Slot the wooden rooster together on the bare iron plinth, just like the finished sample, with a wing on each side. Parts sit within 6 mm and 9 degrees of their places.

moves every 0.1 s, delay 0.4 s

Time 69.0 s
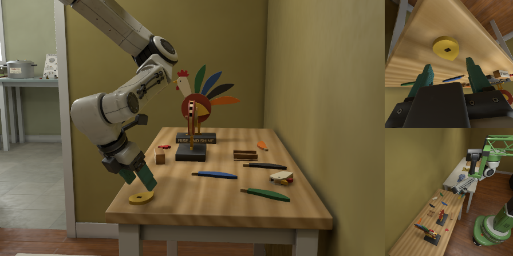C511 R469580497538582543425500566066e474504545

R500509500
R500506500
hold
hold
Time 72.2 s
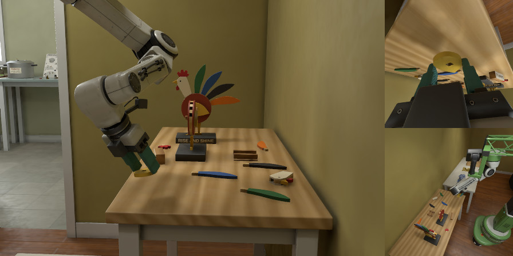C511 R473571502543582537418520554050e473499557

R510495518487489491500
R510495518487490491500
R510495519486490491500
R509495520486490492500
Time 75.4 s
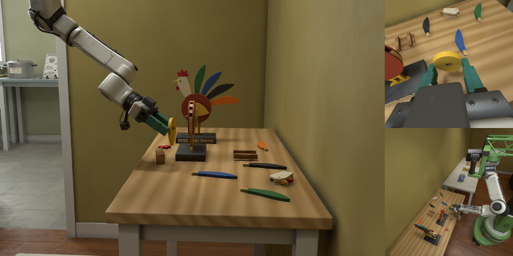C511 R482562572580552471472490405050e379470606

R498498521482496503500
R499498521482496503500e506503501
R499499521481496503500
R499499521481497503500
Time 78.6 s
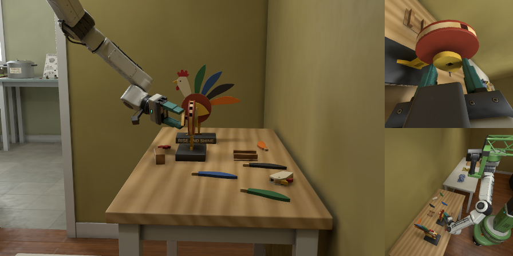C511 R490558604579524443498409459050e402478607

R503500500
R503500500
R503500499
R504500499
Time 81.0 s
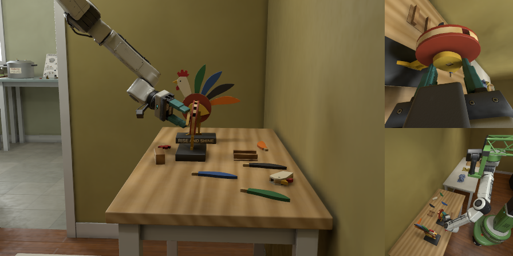C511 R495558604575534444509410458050e407471610

hold
hold
hold
R502500500
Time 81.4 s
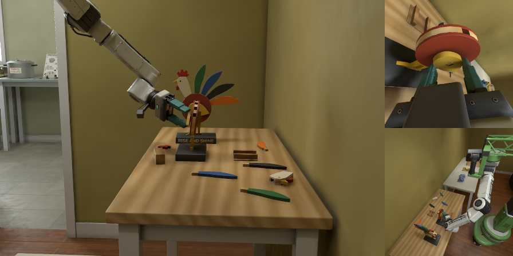C511 R495558604575534444509410458050e407471610

R504501500500501499500
R504501499
R503501499500500499500
hold
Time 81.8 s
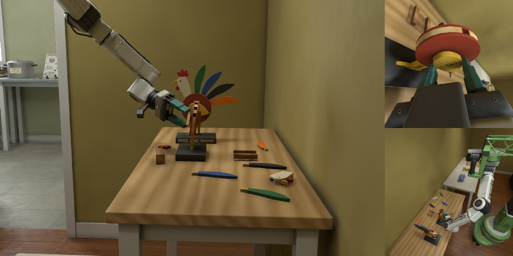C511 R495558604575534444509410458050e407471610

R499501500500500498500
R497502500500500495500
R495502500499499493500
R494502500499499494500
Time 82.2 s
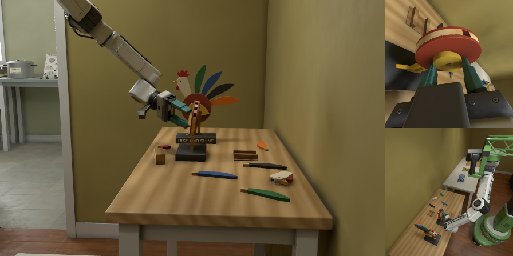C511 R496558604576533443508410458050e408472609

R495502501500500495500
R497502500500500497500
R499501500
hold
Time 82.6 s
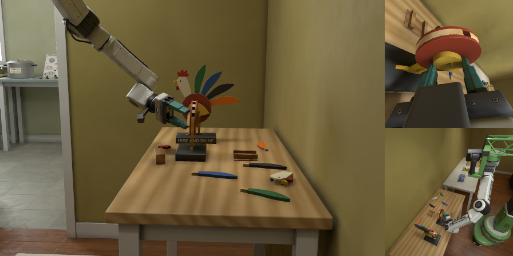C511 R494558604579526444500409459050e405477608

hold
hold
R500501500500500500513
hold
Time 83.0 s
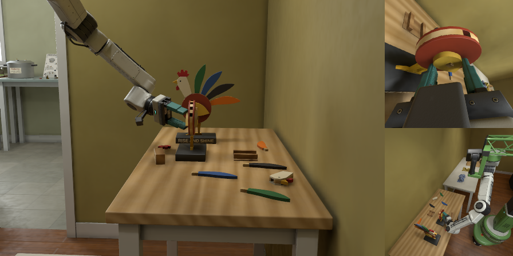C511 R494559604579523443497409459050e405479607

hold
hold
hold
hold
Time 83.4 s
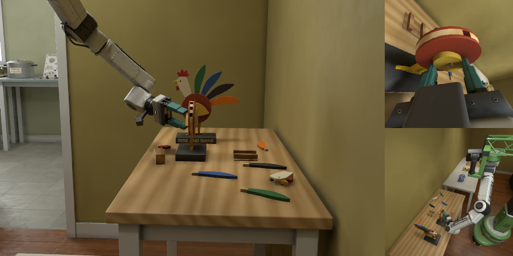C511 R494559604579523443497409459050e405479607

hold
hold
R497499501
R492498503
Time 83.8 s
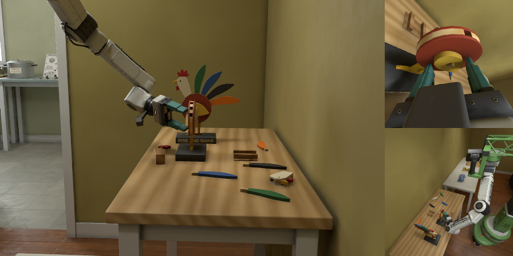C511 R494559604579523443497409459063e405480607

R484497506
R476497509
R477497508
R488498504
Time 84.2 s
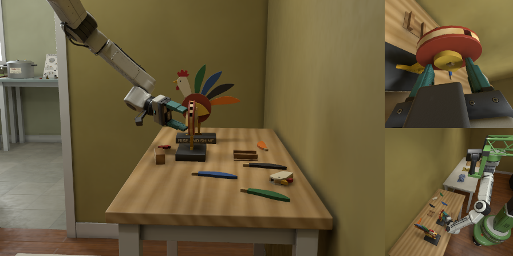C511 R492559605579523444497409459063e404479607

hold
hold
hold
hold
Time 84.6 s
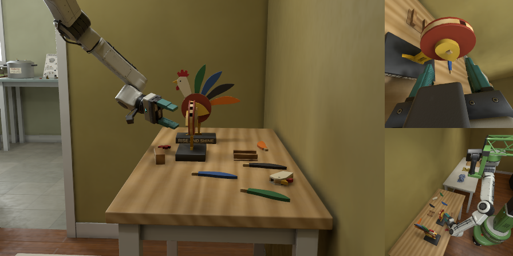C511 R484558608579523444497409459063e398477607

R500502488503498502505
R500504474506496503500
R500506460509494505500
R502509453511493507500
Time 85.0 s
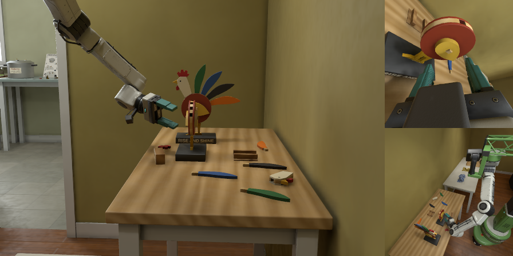C511 R485558608579523443497409459063e399478607

R507509449512493508500
R514509450512492508500
R522508453512492508500
R529506457512493508500
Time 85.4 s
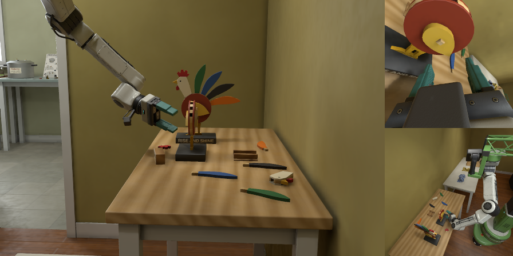C511 R485561592581535454507415449068e390471608

R535505462512493509500
R539504466513493509500
R542503469513493509500
R544503472512493508500e550524491
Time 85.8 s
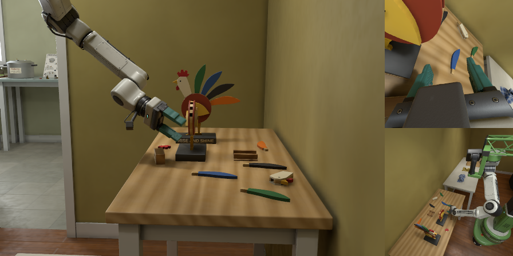C511 R494564572581551470523426436068e391473608

R545503474512493509500
R546503475512493509500
R546503476512493509500
R546503477512492509500e569511471
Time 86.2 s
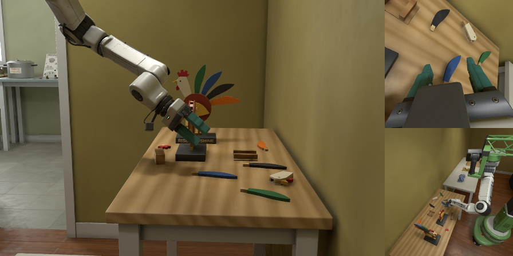C511 R512565558575565488538443427068e409483605

R547503478512493509500e571505466
R547504479512493510500e569501460
R547506481512493510500e565499454
R548508482511494509500e562497447
